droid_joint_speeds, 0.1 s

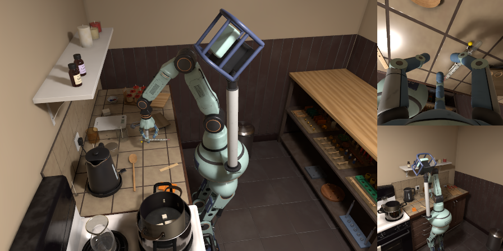R joints 16 14 125 3 37 79, 367 -98 1004, 0 2 -100, -13 -99 -2, 47, tips 0 -32 146, 28 16 146, -27 16 146. Torso joints 315. Base. Camera 288 1268 2034, -10 -81 -57, -99 13 -2

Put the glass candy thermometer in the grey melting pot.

[0.43, 0.34, -0.27, -0.02, -0.07, -0.26, 0.66, 0.000, 0.000, 0.000, 0.000, 0.000, 0.000, 0.000, 0.000, 0.000, 0.000, 0.000, 0.000, 0.00]
